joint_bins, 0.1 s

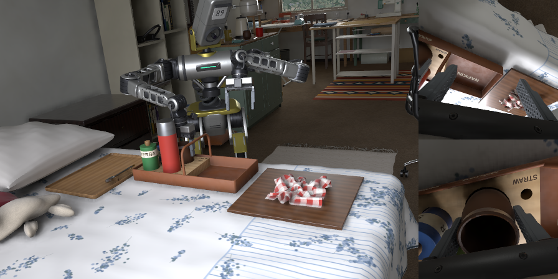R joints 89 28 -103 81 92 -77 81, 509 -135 77, 0 0 -100, 48 88 0, 77. L joints 78 39 -64 118 72 -101 58, 436 118 222, 33 -8 -94, 25 97 0, 94. Torso joints 229. Base. Camera 2136 26 641, -95 -3 -30, 0 99 -11

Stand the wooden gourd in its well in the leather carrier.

126 128 127 127 126 130 128 165 128 128 128 128 128 128 128 219 128 128 128 128
